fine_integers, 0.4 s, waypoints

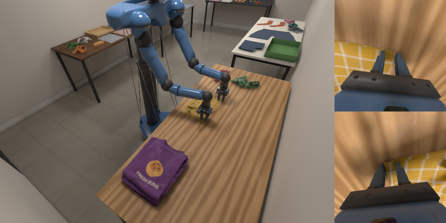R 568 -155 816, 1 0 -100, -100 6 -1, 33. L 593 141 816, 0 0 -100, 100 -2 0, 30. Base. Camera 888 -1086 1798, -43 59 -68, 83 56 -4
56808,-15491,81649,-21548,22823,-70,3262,59267,14084,81553,22445,21936,7,3045,0,0,0

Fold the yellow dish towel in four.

56825,-15492,81504,-21548,22824,-68,2762,59099,14075,81141,22442,21933,12,2554,-3,0,0
